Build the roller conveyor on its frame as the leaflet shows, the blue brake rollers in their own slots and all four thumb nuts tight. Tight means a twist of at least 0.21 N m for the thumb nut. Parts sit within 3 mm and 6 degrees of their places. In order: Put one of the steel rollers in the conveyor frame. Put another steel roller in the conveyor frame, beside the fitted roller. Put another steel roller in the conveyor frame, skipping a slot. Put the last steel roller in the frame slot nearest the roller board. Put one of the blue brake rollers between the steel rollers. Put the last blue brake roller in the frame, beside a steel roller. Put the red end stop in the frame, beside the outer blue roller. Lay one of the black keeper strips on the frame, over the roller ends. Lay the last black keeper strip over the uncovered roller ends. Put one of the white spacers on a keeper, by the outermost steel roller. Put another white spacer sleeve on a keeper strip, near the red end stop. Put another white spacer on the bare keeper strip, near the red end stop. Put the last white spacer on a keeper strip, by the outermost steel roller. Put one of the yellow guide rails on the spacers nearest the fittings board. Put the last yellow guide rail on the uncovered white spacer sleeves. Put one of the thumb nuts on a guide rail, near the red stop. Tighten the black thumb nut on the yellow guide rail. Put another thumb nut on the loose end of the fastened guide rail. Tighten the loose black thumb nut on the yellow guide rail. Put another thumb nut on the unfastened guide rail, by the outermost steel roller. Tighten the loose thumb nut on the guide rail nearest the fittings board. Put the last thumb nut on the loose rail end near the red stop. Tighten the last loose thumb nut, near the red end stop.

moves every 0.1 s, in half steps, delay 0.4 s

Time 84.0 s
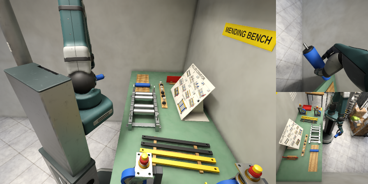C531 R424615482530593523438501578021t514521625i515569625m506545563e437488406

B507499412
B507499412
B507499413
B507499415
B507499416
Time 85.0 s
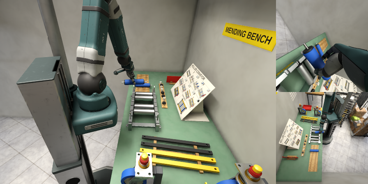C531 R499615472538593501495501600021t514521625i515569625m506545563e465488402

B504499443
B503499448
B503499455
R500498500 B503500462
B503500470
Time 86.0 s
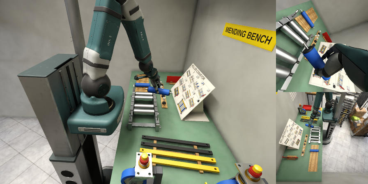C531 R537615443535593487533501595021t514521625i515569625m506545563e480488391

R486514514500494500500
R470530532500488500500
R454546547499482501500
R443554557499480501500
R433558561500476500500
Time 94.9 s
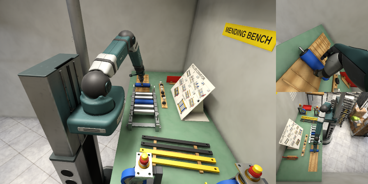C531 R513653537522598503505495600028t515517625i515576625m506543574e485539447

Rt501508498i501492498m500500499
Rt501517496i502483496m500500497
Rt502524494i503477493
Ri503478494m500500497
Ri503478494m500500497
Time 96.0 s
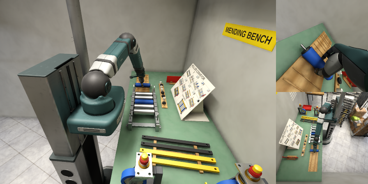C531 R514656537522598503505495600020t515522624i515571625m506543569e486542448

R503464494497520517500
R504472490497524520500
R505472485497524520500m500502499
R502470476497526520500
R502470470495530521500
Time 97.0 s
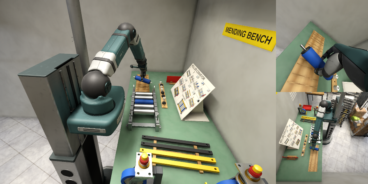C531 R514639533501600497531502595021t515522624i516571625m506545563e486529442

R504476449495534518500
R504478449495534518500
R504482449494534517500
R504486446494534517500
R503486445494534517500
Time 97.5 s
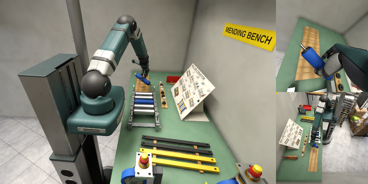C531 R515632521479598496558515580021t515522624i516571625m506545563e487519435

R503488445494534517500
R504490446493534515500
R504492446493536515500
R503492445494536514500
R501494443494536514500
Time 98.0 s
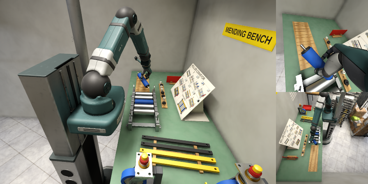C531 R515628507463593501576529558021t515523624i515571625m506545563e487511428

R503496445494534514500
R503498445493534513500
R501500443493536513500
R501500443493536513500
R500502442493536513500
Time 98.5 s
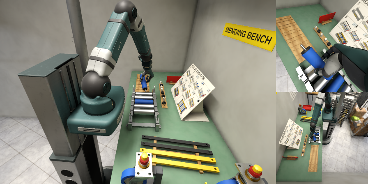C531 R515626495454588509585541533021t515523624i515571625m506545563e487506421

R503502442493536510500
R501502441493536510500
R501502441493536510500
R500504439493536510500
R499504441491536508500
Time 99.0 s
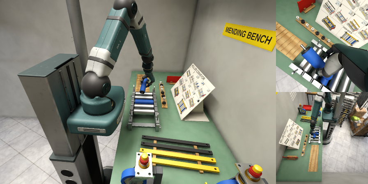C531 R515626480448583521585553499021t515523624i515571625m506545563e487501415

R499504438491536508500
R499504438491536508500
R499506438491536508500
R497506439491536508500
R497506436491538508500
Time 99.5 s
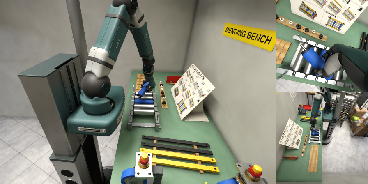C531 R515627465450580533575559469021t515523624i515571625m506545563e488498410

R497506436490538507500
R496508435490536507500
R496510438490536507500
R494510436490536507500
R494510436491536505500
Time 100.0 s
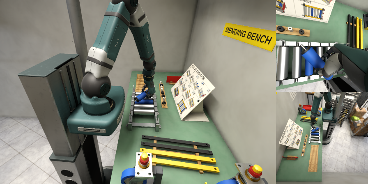C531 R515629451456580542558560445020t515523624i515571625m506545563e488495404

R494510439491536505500
R494512442490538507500
R494516445488536508500
R494520453490532507500
R494522462490528507500
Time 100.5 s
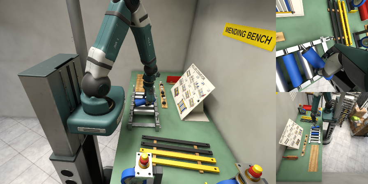C531 R515632433468581548529557423020t515523624i515571625m506545563e490494399

R495520474491520505500
R496518487493512504500
R497512497497506503500
hold
R500498500500500500500
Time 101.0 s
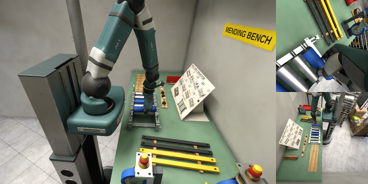C531 R515637419478584549501550414020t515523624i515571625m506545563e495496397

hold
hold
hold
hold
R497510500501500499500
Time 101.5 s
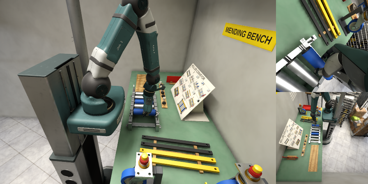C531 R514640417479585548495548412021t515523624i515571625m506545563e498498399

R496522498503500497500
R496526498503498497500
R499522499
R503512500501500499500
R503504500
R499502501
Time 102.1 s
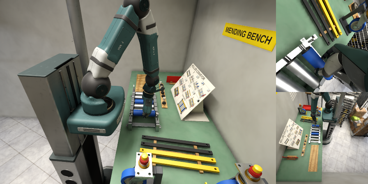C531 R514643417480585548496549413021t515523624i515571625m506545563e499499400

R496502501
R497508500
R500512497
R501518499
R501518499
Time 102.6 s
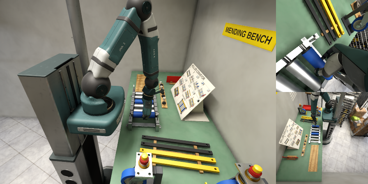C531 R514646417481585549496549413020t515523624i515571625m506545563e502501402

R500516500
R500510500
hold
hold
R500502500t502517496i502483495
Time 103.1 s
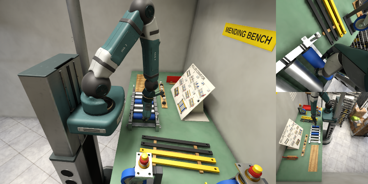C531 R514650417481585549496549413021t516523624i515571625m506545563e505504404

Rt501506499i501494499
Rt500499500i500501500
Rt500498500i500503500
Ri500502500
hold
hold
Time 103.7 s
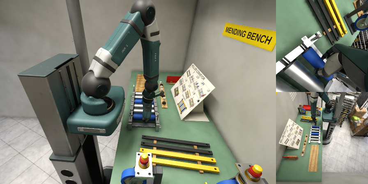C531 R514651417481585549497549413022t516521624i516571625m506545563e506505405

hold
R500494497500502500500
R500486492500504500500
R503478486500506500500
R506474483500506500500m500499503
R506476486500506500500m500498507
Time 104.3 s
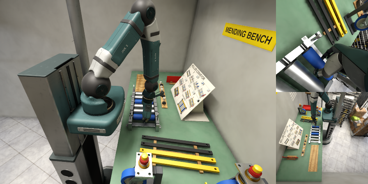C531 R514651417481585549497549413025t516520624i515573625m506545563e506505405

R504482490m500498507
R500490494m500500507
Rm500500505
hold
Rt499500500
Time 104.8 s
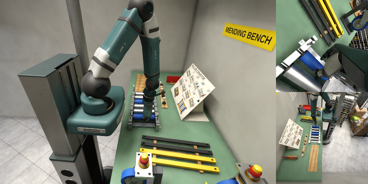C531 R515646414483585550493549413025t516520624i515574625m506545565e503501400

hold
Rt499497501i500505501m500500505
Rt500487502i502513502m499501521
Rt500477501i504524501m498529544
Rt501475498i506522499m500555544
Rt500481497i506517497m501552526
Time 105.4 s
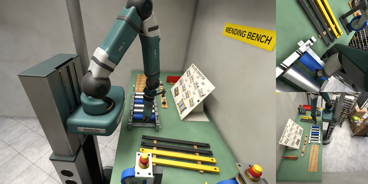C531 R515645413483585550492549413024t515520624i515574625m506543574e502500399

Rm502535507
Rm501517500
Ri501502499
hold
hold
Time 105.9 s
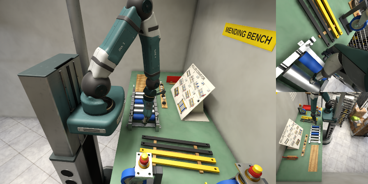C531 R515645413483585550492549413088t515492624i521601626m505590626e502500399

hold
hold
hold
R501496499500502500500t500502501i501501500m500499500
R506484489500506500500t500517502i501490500m500488500
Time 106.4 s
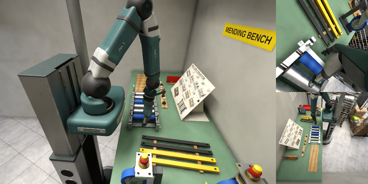C531 R515645413483585550492549413096t515488623i523603625m506606626e502500399

R512468475500512500500
R516450462500518500500t500512500i500491499m500489499
R521438455500522500500i500491500m500489500
R524434452500522500500i500489500m500488500
R524434452500522500500t500502498i500489500m500488500
R522442460499520501500t500510500i500489500m500488500
R518452466499518501500t500512500i500488500m500488500
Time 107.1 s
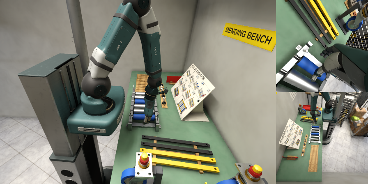C531 R517640410486585551487549414078t515501625i524592626m506596626e499496392

R513464479500512500500t500511500i500487500m500488500
R510476488500508500500t500510500i500493500m500489500
R504488496t500510500i500495500m500495500
R501496499t500511500m500496500
Rt500502499i499496499m500497499
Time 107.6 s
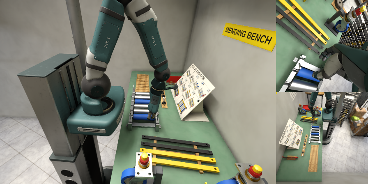C531 R524623397497585553469549419047t515512625i524574626m506575625e486488379

Rt501508498i499494498m500494498
Rt500503499i500499499m500499499
Rt501510498i500497499m500497499
Rt501514496i499495498m500495498 B497500503
Rt501514496i499493498m500494498 B488500512
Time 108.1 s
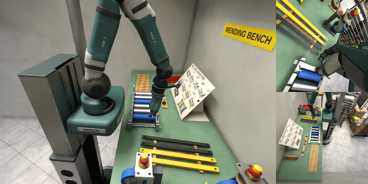C531 R525619395499585553466549420024t515526625i524565626m506565625e484487378

Rt499493503i501505502m500505502 B474499525
Rt499488504m500507503 B460499539
B449498549
R497500503 B441497557
R499500501 B437496562
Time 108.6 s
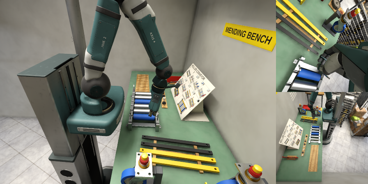C531 R524620396498585553467549419001t516541620i523557623m506557622e482487378

B435496562
B438497559
B444497553
B453498546
B463498535
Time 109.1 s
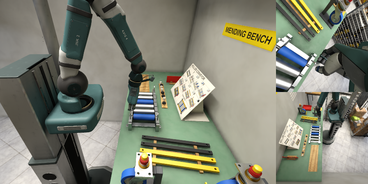C531 R496620409490585552480549415020t515530624i524564626m506564625e454487385

B476499522
R504500499 B492499509
R507502499 B507500507
B520500516
B531500530
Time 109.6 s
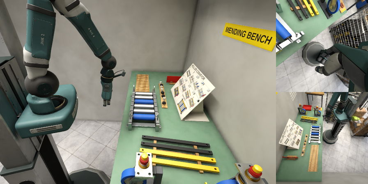C531 R456619417480585548498549413020t515529624i524564626m506564625e424487385

B543501541
R501500501 B552502552
B560503558
B565504561
R499500501 B568504563
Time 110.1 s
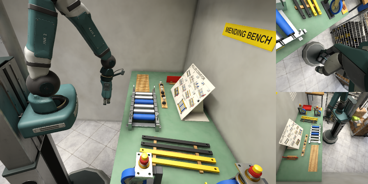C531 R458620421477585547503549413020t515529624i524564626m506564625e428487388

B568504561
B565504558
B560503554
B552503547
B542502538
